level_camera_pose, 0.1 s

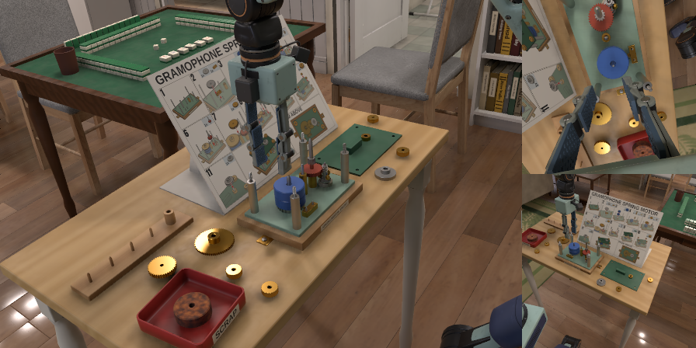R -27 470 806, 0 100 1, 79 1 -62, 44. Camera 611, -5 53 85, 100 10 0
R493617451500600501579501438044

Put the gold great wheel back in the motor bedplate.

R482618447501600501579500438039
